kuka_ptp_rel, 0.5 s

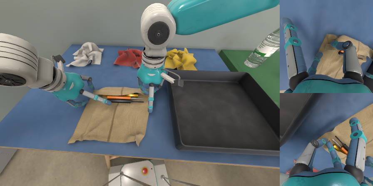R joints 65 27 -89 91 68 -70 1, 387 -82 42, -1 0 -100, 17 99 0, 0, tips 0 -6 125, 75 0 122, 0 7 125, -85 0 118. L joints 49 44 -83 107 -144 56 54, 412 139 36, 34 -23 -91, 77 -50 41, 34, tips 0 24 123, 92 0 112, 0 -24 124, -96 0 108. Torso joints 556. Base. Head -9 52. Camera 151 -11 344, 61 -9 -79, -15 -99 0

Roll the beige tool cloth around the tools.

R: PTP_REL {A1 0.05, A2 0.02, A3 0.03, A4 0.09, A5 0.02, A6 -0.06, A7 0.06}
L: PTP_REL {A1 1.03, A2 -1.35, A3 -2.11, A4 -2.28, A5 0.25, A6 -2.84, A7 -2.13}
L: GRIP(34.7)
